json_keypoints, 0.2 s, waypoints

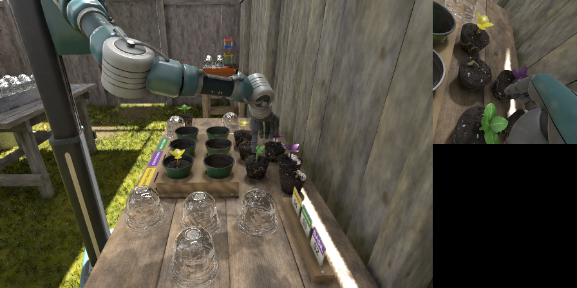R 535 -366 132, 2 1 -100, 71 71 2, 96, tips 15 -10 124, 21 104 125, 4 104 125, -13 104 122, -28 102 103. Base. Camera 153 -1007 470, 31 85 -43, 94 -34 -1
{"arm": {"points": [533.3, -367.4, 251.8, 494.0, -407.3, 130.8, 576.3, -325.5, 132.8], "thumb": [15.2, -9.7, 123.8], "index": [21.0, 103.6, 124.9], "middle": [3.8, 104.0, 125.4], "ring": [-12.7, 103.7, 121.7], "little": [-27.9, 102.4, 103.0]}, "base": [0.0, 0.0, 0.000]}

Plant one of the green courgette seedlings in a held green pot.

{"arm": {"points": [528.6, -364.9, 214.8, 489.1, -404.7, 94.0, 571.3, -323.0, 95.7], "thumb": [15.3, -9.7, 123.8], "index": [20.9, 103.6, 125.0], "ring": [-12.6, 103.5, 121.7], "little": [-28.5, 103.0, 103.7]}, "base": [-0.3, -0.3, 0.000]}
